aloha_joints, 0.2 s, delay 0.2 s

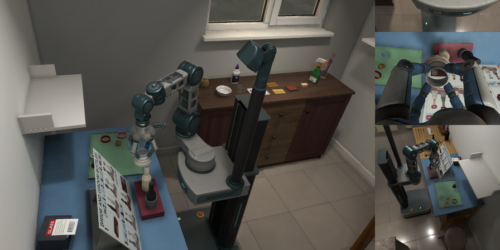R joints 77 -108 -5 112 2 74 -16, 354 -14 258, 0 -1 -100, 70 71 0, 50, tips 0 -34 157, 34 0 157, 0 34 157, -34 0 157. Torso joints 590. Base. Camera 542 1027 1211, -28 -75 -60, -95 29 8
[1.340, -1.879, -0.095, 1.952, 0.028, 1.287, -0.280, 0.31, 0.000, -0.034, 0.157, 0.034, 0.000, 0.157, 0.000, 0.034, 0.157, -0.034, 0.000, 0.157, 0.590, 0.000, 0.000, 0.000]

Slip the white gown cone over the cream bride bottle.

[1.313, -1.951, -0.089, 1.981, 0.005, 1.246, -0.186, 0.22, 0.000, -0.025, 0.153, 0.017, 0.000, 0.150, 0.000, 0.016, 0.150, -0.016, 0.000, 0.150, 0.590, 0.000, 0.000, 0.000]
